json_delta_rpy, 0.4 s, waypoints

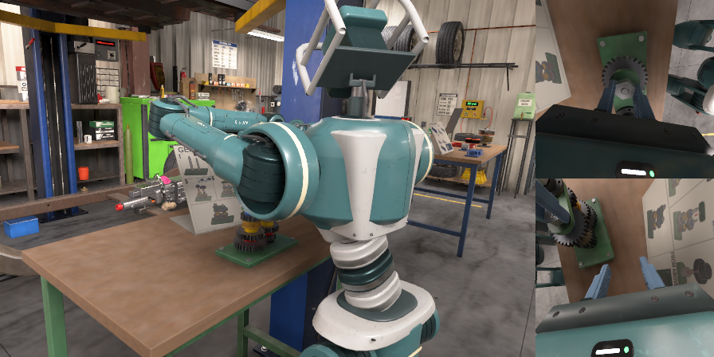R 460 -147 1018, -5 57 -82, 100 9 1, 51. L 334 -31 1017, 0 0 -100, -99 16 0, 30. Base. Camera -451 655 1305, 74 -64 -22, -65 -76 4

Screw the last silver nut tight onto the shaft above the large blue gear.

{"right": {"position": {"x": 0.0, "y": 0.1, "z": 0.3}}, "left": {"position": {"x": -1.2, "y": -1.5, "z": -0.1}, "rotation": {"roll": 0.0, "pitch": 0.0, "yaw": -49.2}, "grip": 0.20}}
